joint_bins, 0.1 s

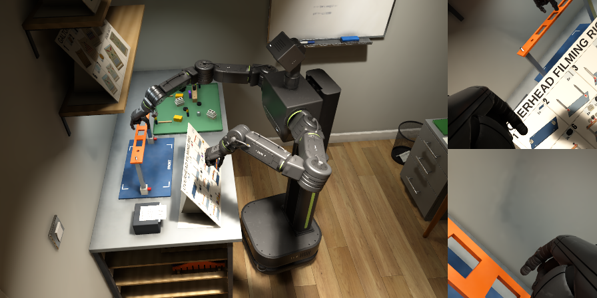R joints 96 23 -93 58 65 -71 52, 716 -179 270, -1 -5 -100, 97 -23 0, 37, tips 12 5 104, 12 72 106, 5 36 62, -9 34 54, -18 33 50. L joints 121 70 -102 122 91 -66 29, 470 224 340, 0 0 -100, -90 45 0, 14, tips 13 -21 105, 12 -58 105, 6 -36 62, -9 -34 56, -18 -33 50. Torso joints 760. Base. Camera 716 1199 1386, -20 -69 -69, -95 30 -2

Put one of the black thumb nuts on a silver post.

134 138 120 153 132 128 138 101 128 130 128 128 125 128 128 128 128 128 128 128 128 128 128 128 128 128 128 128 128 128 45 128 128 128 128 128 128 128 128 128 128 128 128 128 128 128 128 128 128 128
